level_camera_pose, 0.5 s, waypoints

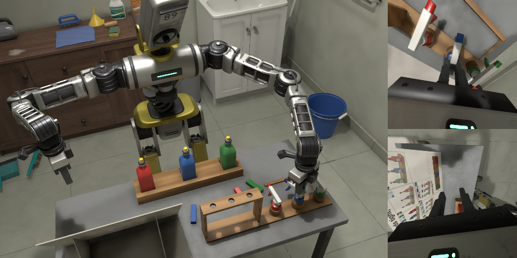R -462 819 714, 1 100 0, -52 0 86, 34. L 319 996 760, 2 100 -3, 77 0 64, 13. Base. Camera 1101, -4 67 74, 100 6 0
R385705428501600500448500586034 L580749440502600497577500564013 B500500500

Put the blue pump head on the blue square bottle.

R384705428 L571733443502600498568500573008
